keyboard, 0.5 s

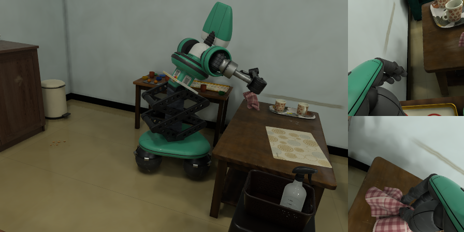R 682 596 2077, 0 100 1, 57 -1 82, 0, tips 17 50 121, 23 60 128, 3 47 123, -12 47 121, -28 49 109. L 524 504 2361, 0 97 -24, -100 0 0, 88, tips 15 5 125, 21 -99 126, 4 -98 125, -12 -99 122, -28 -99 105. Base. Camera 1183, 3 38 93, 100 -8 0

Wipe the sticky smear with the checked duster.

R> d9 f94 s29
